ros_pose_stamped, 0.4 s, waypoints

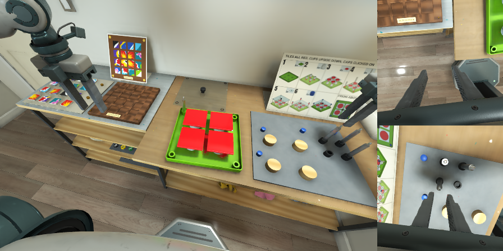R 614 -531 164, 0 1 -100, -100 1 0, 30. L 430 388 258, 0 0 -100, 0 -100 0, 60. Base. Camera 130 12 586, 64 11 -76, 17 -99 0
right_pose: {position: {x: 0.6138, y: -0.5311, z: 0.1641}, orientation: {x: -0.702, y: 0.712, z: 0.004, w: 0.002}}
right_gripper: {position: 0.0296}
left_pose: {position: {x: 0.4304, y: 0.3878, z: 0.2578}, orientation: {x: 1.000, y: -0.001, z: 0.001, w: 0.001}}
left_gripper: {position: 0.0601}
base: {forward: 0.0000, left: 0.0000, turn_left: 0.000}

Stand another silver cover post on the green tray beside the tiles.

right_pose: {position: {x: 0.6122, y: -0.5447, z: 0.1550}, orientation: {x: -0.702, y: 0.712, z: 0.001, w: -0.001}}
left_pose: {position: {x: 0.4308, y: 0.3878, z: 0.2576}, orientation: {x: 1.000, y: -0.001, z: 0.001, w: 0.001}}
